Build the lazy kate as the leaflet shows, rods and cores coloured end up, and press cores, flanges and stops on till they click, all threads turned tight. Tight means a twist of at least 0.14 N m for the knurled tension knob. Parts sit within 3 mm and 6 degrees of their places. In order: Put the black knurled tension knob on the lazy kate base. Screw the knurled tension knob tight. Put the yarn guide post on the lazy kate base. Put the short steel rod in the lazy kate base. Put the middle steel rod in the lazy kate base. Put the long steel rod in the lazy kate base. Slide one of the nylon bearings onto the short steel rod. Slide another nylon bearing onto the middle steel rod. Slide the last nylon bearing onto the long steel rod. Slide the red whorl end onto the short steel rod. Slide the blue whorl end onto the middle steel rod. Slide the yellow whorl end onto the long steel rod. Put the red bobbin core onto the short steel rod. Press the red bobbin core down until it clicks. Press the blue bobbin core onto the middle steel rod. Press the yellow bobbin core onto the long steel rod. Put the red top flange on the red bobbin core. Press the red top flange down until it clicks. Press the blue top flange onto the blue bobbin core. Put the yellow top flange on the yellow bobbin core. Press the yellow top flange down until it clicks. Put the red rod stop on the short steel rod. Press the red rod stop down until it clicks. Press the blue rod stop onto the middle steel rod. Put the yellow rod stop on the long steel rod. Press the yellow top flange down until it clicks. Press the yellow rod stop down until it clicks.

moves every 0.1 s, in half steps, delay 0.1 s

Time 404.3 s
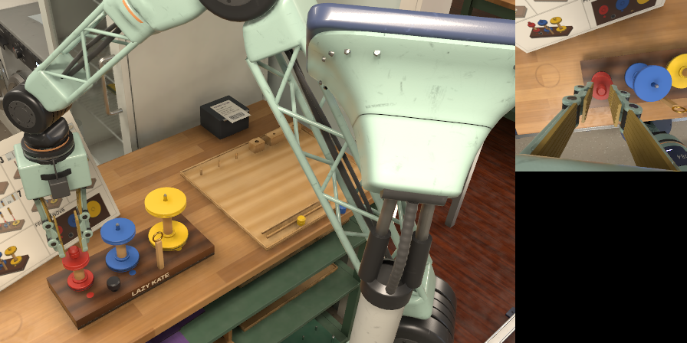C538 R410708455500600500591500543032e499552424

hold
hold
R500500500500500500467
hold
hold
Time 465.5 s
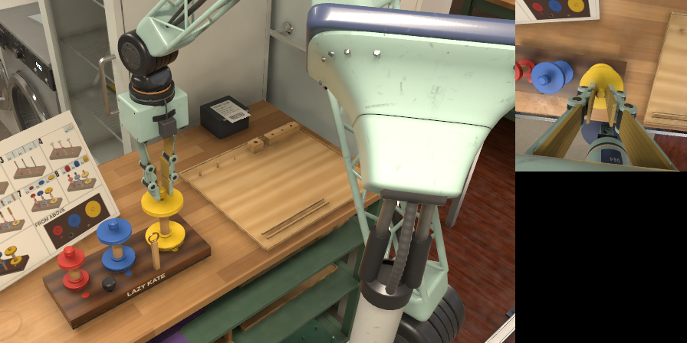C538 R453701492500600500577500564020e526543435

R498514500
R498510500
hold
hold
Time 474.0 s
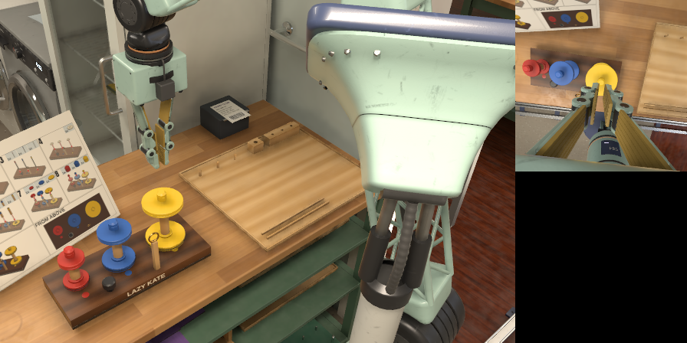C538 R452675492499600501577500564024e537538426

R500480502498500498535
hold
R500500500500500500500
hold
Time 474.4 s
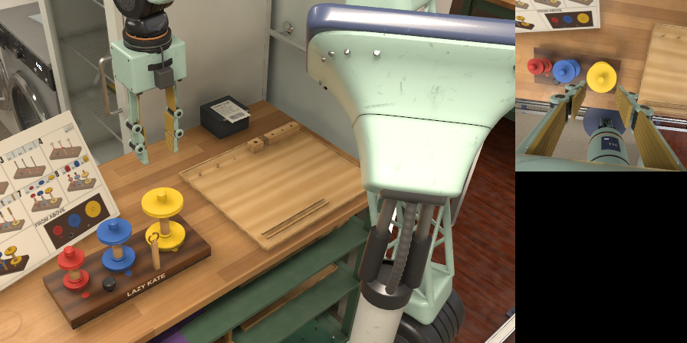C538 R452673492500600500577500564059e537538426

hold
hold
hold
hold
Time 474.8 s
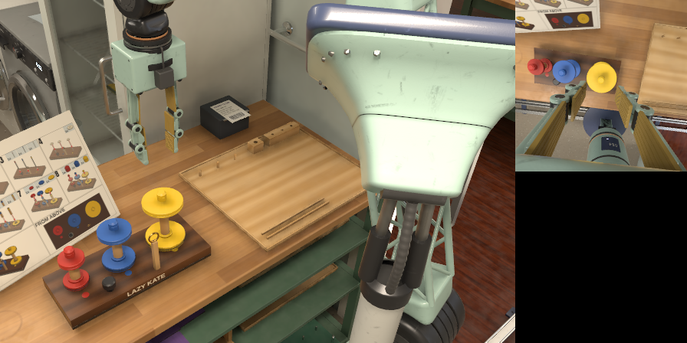C538 R453672492500600500577500564059e537538426

hold
hold
hold
hold
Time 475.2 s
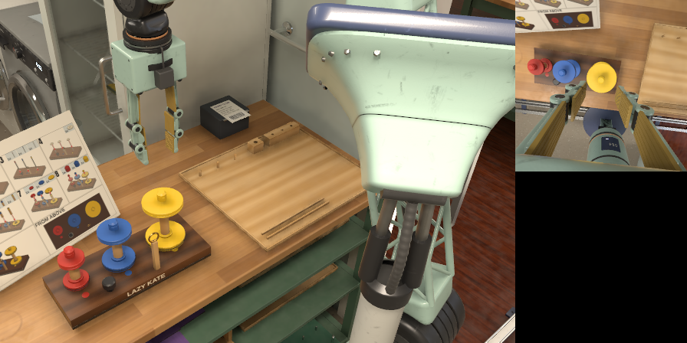C538 R453672492500600500577500564059e537538426

done
